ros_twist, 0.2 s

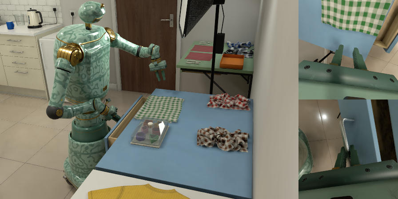R 271 -48 696, 59 42 -69, 77 -1 64, 12. L 475 242 905, 27 0 -96, -96 0 -27, 28. Base. Camera 989 -1577 1638, -29 86 -43, 95 31 -2

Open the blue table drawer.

right_twist: {linear: {x: -0.026, y: -0.004, z: 0.001}, angular: {x: -0.02, y: 0.05, z: 0.01}}
right_gripper: {position: 0.009}
left_twist: {linear: {x: 0.000, y: 0.000, z: 0.000}, angular: {x: 0.00, y: 0.00, z: 0.00}}
left_gripper: {position: 0.028}
cmd_vel: {linear: {x: 0.000, y: 0.000}, angular: {z: 0.00}}
